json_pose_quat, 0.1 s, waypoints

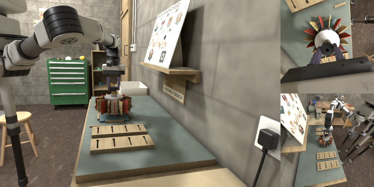R 642 113 189, 0 0 -100, -100 0 0, 38. Base. Camera 632 -762 377, 17 96 -24, 99 -16 3
{"arm": {"position": [0.642, 0.113, 0.189], "rotation": [0.000, 0.707, -0.707, -0.001], "gripper": 0.038}, "base": [0.000, 0.000, 0.000]}

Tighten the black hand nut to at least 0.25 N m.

{"arm": {"position": [0.642, 0.113, 0.188], "rotation": [0.000, 0.704, -0.710, -0.001], "gripper": 0.050}, "base": [0.001, 0.000, 0.000]}
